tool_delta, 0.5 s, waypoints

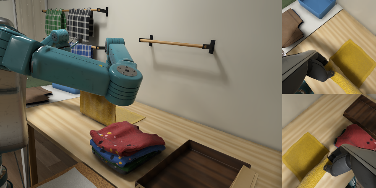R -126 244 874, -51 63 58, 60 75 -28, 0, tips 15 41 123, 21 55 125, 4 54 123. L -311 232 1023, 68 63 -37, 40 -75 -53, 0, tips 16 -42 123, 21 -56 125, 4 -55 123. Base. Camera 462, 2 28 96, 100 -8 0

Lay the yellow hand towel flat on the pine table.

R397554544500494507500t501515494i499488495m500498499 L398446545500495493500t502486495i499513495m500501499 B500500500
